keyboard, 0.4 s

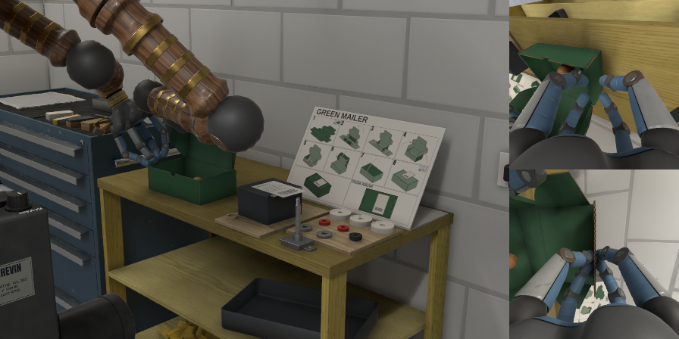R -134 359 1858, 42 33 84, 79 -59 -16, 2, tips 0 -11 178, 13 0 178, 2 11 178, -11 -1 176. L -291 486 1894, 52 85 -10, -85 52 0, 35, tips 0 27 179, 28 -1 179, 0 -27 179, -27 0 179. Base. Camera 573, 0 27 96, 100 0 0

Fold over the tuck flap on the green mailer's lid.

R> d6 f26 w6 i13 l13 x2 index 1 -1 0
